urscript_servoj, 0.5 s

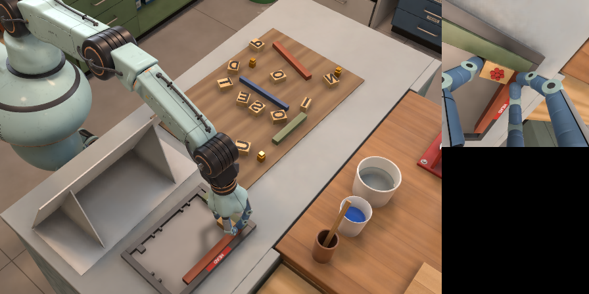R joints 94 74 34 10 59 -5, -77 -765 38, 1 -23 -97, -6 -97 23, 35, tips 0 -58 147, 9 5 147, -8 4 146. Torso joints 279. Base. Camera -570 -1103 1116, 49 38 -79, 62 -78 1
servoj([1.6470, 1.2970, 0.6001, 0.1815, 1.0318, -0.0825])
rq_move(191)
set_thumb([0.000, -0.058, 0.147])
set_index([0.009, 0.005, 0.147])
set_middle([-0.008, 0.004, 0.146])
set_torso([0.279])
set_base([0.000, 0.000, 0.0000])

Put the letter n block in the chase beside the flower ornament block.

servoj([1.6680, 1.2371, 0.6335, 0.2139, 1.0886, -0.0357])
set_thumb([0.000, -0.059, 0.147])
set_index([0.008, 0.005, 0.147])
set_base([0.000, 0.000, 0.0002])
